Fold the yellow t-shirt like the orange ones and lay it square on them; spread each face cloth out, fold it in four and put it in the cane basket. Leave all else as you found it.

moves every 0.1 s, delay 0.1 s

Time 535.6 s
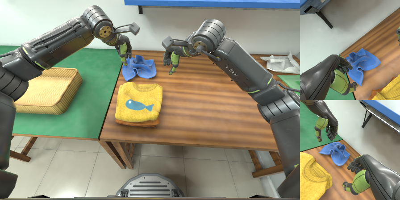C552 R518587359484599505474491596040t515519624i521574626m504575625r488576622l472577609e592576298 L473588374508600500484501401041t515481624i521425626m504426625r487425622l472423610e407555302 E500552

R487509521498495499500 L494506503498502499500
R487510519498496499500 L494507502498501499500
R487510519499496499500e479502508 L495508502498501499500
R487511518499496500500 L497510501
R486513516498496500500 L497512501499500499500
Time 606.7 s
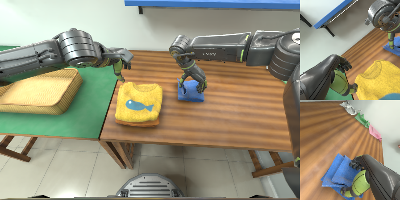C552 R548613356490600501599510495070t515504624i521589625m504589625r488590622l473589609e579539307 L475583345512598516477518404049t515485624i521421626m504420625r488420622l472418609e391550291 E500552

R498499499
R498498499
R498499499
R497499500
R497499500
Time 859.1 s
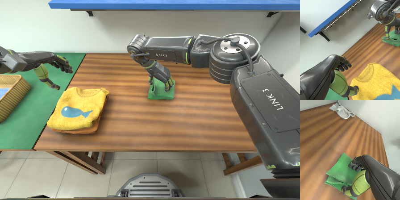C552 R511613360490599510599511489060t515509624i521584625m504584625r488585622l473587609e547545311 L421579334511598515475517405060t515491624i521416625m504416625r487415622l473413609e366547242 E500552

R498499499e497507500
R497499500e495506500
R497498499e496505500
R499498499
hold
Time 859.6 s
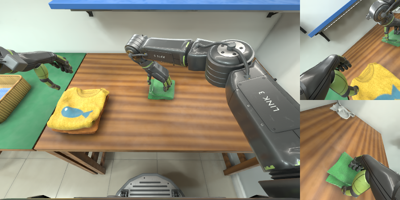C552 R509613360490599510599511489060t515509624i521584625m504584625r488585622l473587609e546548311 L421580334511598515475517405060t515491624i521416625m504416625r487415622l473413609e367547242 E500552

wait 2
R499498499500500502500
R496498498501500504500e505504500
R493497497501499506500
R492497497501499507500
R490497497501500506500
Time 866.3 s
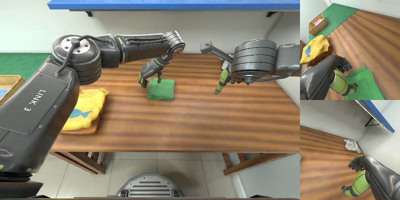C552 R565585331501599512564490576060t515509624i521584625m504584625r488585622l473587609e616524273 L503610361518598507598483489048t515485624i521422625m504422625r487421622l473419610e459546310 E500552

hold
hold
L498499499
hold
R498499499
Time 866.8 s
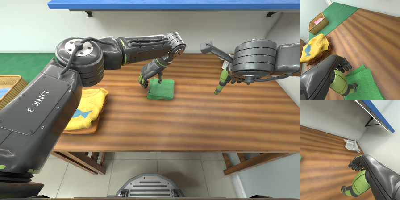C552 R565585331501599512564490576060t515509624i521584625m504584625r488585622l473587609e616524273 L503610361518598507598483490048t515485624i521422625m504422625r487421622l473419610e459546310 E500552

hold
R498499499
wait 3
L499501499
L499504500
L499508500
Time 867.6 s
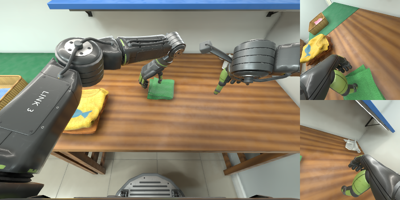C552 R565585331501599512564490576060t515509624i521584625m504584625r488585622l473587609e616524273 L503611361518598507598483490048t515485624i521422625m504422625r487421622l473419610e459546310 E500552

L499511500
L499513499
L498512499
R499498499 L498509499
L499507500
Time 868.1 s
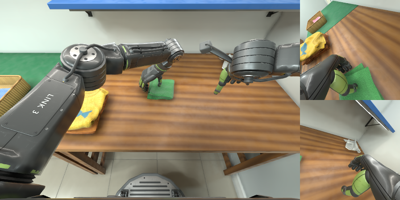C552 R565585331501599512564490576060t515509624i521584625m504584625r488585622l473587609e616524273 L503617361518598507598483490048t515485624i521422625m504422625r487421622l473419610e460550310 E500552

L499506500
hold
L500502499t501499500
Lt501498500m501498501
hold
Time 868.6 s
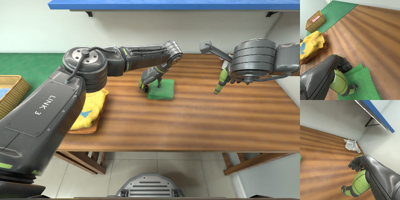C552 R565585332501599512564490576060t515509624i521584625m504584625r488585622l473587609e616524273 L503619362518598507598483490048t514486624i521422625m504423624r487421622l473419610e460552310 E500552

Lm501498502
Lm500498502
hold
L500502499t501498501
R499499500 Lt501497501m500497502
L499502499
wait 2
L500502499t500493499i500504500m500504500r500505500l499503500
Lm500505500
L501501499i500504500r500505500l500503500
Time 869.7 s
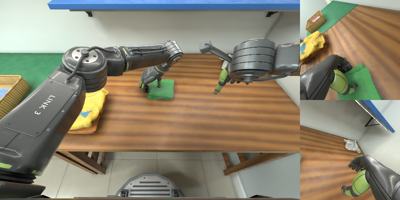C552 R565585332501599512564490576060t515509624i521584625m504584625r488585622l473587609e616524274 L503618362517598507598483490046t515484625i521423625m504423626r487422622l473420610e460551310 E500552

L502501499t500495500i500504500m500505500r500506500l500504500
L502501499t500495500i500504500m500505500r500506500
L502500499i500504500m500505500r500506500l500504500
L502500498t500495500i500504500m500505500r500506500l500504500
L502501498t501495500i500504500m500506500r500506500l500504500
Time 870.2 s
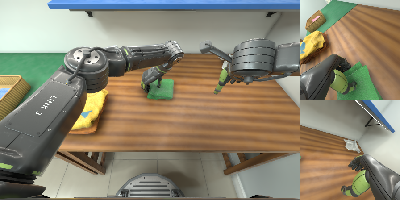C552 R565585332501599512564490576060t515509624i521584625m504584625r488585622l473587609e616524273 L504618362518598507598483490033t514479625i521430625m504431626r487431622l472426610e461552310 E500552

L502501499t500495500i500504500m500506500r500506500l500504500
L502501499t500494500i500504500m500506500r500506500l500505500
Lt500494500i500504500m500506500r500506500l500505500
L501501498t501494499i500505500m500506499r500506500l500506500
L502501498t501496499i500505500m500506499r500506499l500506500
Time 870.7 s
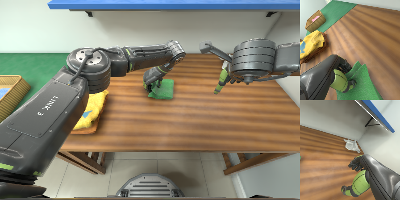C552 R565585332501599512564490576060t515509624i521584625m504584625r488585622l473587609e616524273 L505618362518598507598483490022t514474625i521435625m504439626r487440622l472433610e462552310 E500552

L502502499t500498499i500505500m500506499r500507499l500506500
L502501499t500499500i500506500m500506500r500506500l500506500
L502501498i500507499m500506499r500505500l500506500
Li500507499m500507499r500506500l500506500
Li500507500m500507499l500506500
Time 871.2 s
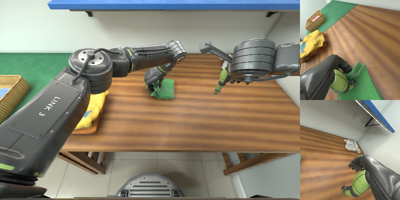C552 R565585332501599512564490576060t515509624i521584625m504584625r488585622l473587609e616524273 L506618362518598507598483490017t515475625i521441626m504445626r487449622l472442610e464552309 E500552

Li500507500m500507499l500506499
L500502498i500509498m500507498r501502499l500505499
Lt500492499i500506498m500504498
Lt502476494i499513495m501508496
Lt504461486i498520491m502511493
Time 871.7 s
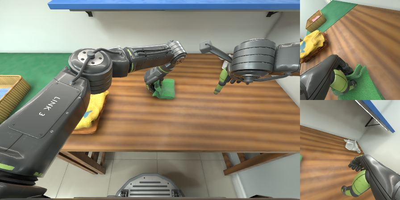C552 R565585332501599512564490576060t515509624i521584625m504584625r488585622l473587609e616524273 L506618362518598507598483490014t515477625i521446626m503449627r487453622l472451609e464552310 E500552

Lt506452478i498526487m502515491
L499502499500500500500
Lm500515492
Lt506454478i498525488
Li498526487
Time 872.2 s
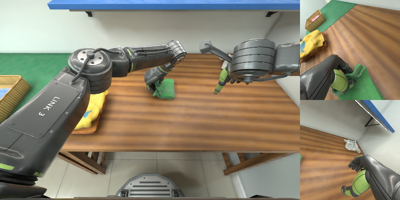C552 R565585332501599512564490576060t515509624i521584625m504584625r488585622l473587609e616524274 L506618362519598507598482490009t515473625i520448626m504450626r487452622l472451609e463552310 E500552

L499498499500500500500t506453478
L500496499i497527486
L500493498500500501500e502502500
L501488497t506453477e501503500
L501485496e499502501
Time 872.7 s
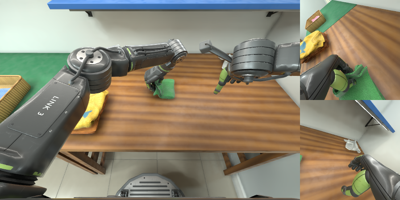C552 R565585332501599512564490576060t515509624i521584625m504584625r488585622l473587609e616524273 L507616361518598507598482489008t515472625i522449626m503450627r487452622l472451609e463552309 E500552

L501483496e500499501
L500483495
L500484494
L500484493
L500485491
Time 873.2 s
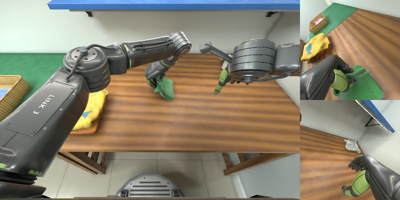C552 R565585331501599512564490576060t515509624i521584625m504584625r488585622l473587609e616524273 L507609359518598507598483489008t515472625i522449626m503450627r487452622l472451609e462550310 E500552

L500485489500500501500
L499485489
L499485490500500501500
L498486491500500501500e498487499
L497486491500501501500
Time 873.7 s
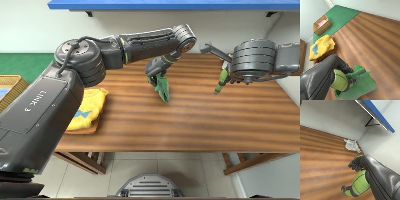C552 R565585331501599512564490576060t515509624i521584625m504584625r488585622l473587609e616524273 L507601355516598507598485489008t515472625i522449626m503450627r487452622l472451609e459546310 E500552

L496485491500501501500
L496485491500502501500
L494485491500502502500
L494486491500502502500
L494488492500503501500
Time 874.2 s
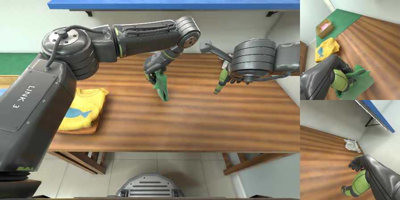C552 R565585331501599512564490576060t515509624i521584625m504584625r488585622l473587609e616524273 L506593350513599507598488487008t515472625i522448626m503449627r487452622l472451609e456540310 E500552

L495490494
L496492496500501501500
L497495497500501501500
hold
hold
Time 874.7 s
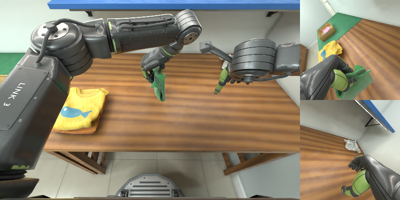C552 R565585331501599512564490576060t515509624i521584625m504584625r488585622l473587609e616524273 L504589348512599507598490483007t516471625i522448626m503449627r487452622l472451609e454538310 E500552

hold
hold
hold
L498499498
hold
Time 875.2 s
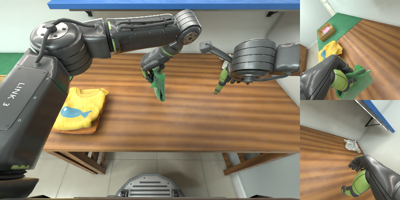C552 R565585331501599512564490576060t515509624i521584625m504584625r488585622l473587609e616524273 L504589348512599507598490483007t516471625i522448626m503449627r487452622l472451609e454538310 E500552

L498499499
hold
hold
hold
hold
